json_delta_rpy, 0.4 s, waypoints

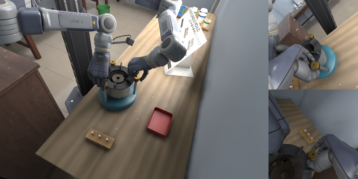R 459 -60 169, 0 0 -100, 77 -64 0, 16, tips 15 25 124, 15 69 125, 6 43 74, -10 41 66, -22 39 60. L 489 85 170, 0 -1 -100, 87 50 0, 17, tips 15 -25 124, 15 -70 125, 6 -44 74, -10 -40 66, -22 -39 59. Base. Camera 847 -221 649, -48 41 -77, 55 83 10

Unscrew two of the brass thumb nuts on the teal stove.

{"right": {"position": {"x": 0.0, "y": -0.1, "z": 0.1}, "rotation": {"roll": 0.0, "pitch": 0.0, "yaw": 0.1}, "grip": 0.00, "thumb": {"thumb_x": 0.5, "thumb_y": 12.2, "thumb_z": -2.3}, "index": {"index_x": 1.4, "index_y": -14.4, "index_z": -3.0}, "middle": {"middle_x": 0.0, "middle_y": 0.0, "middle_z": -2.0}, "ring": {"ring_x": 0.0, "ring_y": 0.0, "ring_z": -1.5}, "little": {"little_x": 1.0, "little_y": 0.0, "little_z": -2.0}}, "left": {"position": {"x": -0.1, "y": 0.1, "z": -0.2}, "rotation": {"roll": 0.0, "pitch": 0.0, "yaw": 0.1}, "grip": 0.00, "thumb": {"thumb_x": 0.6, "thumb_y": -8.7, "thumb_z": -1.3}, "index": {"index_x": 0.6, "index_y": 8.5, "index_z": -1.3}, "middle": {"middle_x": 0.0, "middle_y": -0.1, "middle_z": -0.9}, "ring": {"ring_x": -0.1, "ring_y": -0.1, "ring_z": -0.5}, "little": {"little_x": 0.6, "little_y": 0.0, "little_z": -1.0}}, "base": {"forward": -0.1, "left": -0.1, "turn_left": 0.0}}
